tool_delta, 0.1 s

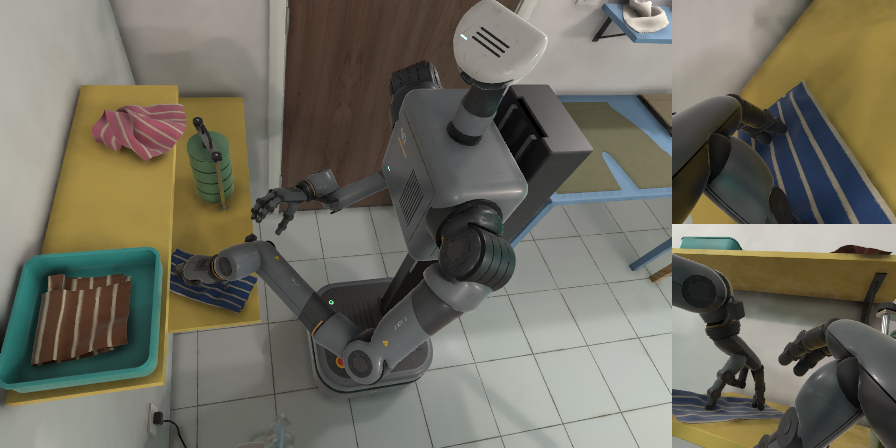R -54 961 641, -50 48 -72, -60 -79 -11, 81, tips 16 -2 124, 28 95 125, 6 95 124, -13 40 67. L -206 1012 485, -2 100 1, 96 2 -26, 96, tips 17 8 122, 29 -105 124, 6 -107 124, -13 -40 67. Base. Camera 1026, 11 82 56, 99 -14 0

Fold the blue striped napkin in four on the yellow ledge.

R500500500t500500500i500500500m500500500r500500500 L500503501500500490500t501500500i501498500m500501500r500500499 B500500500
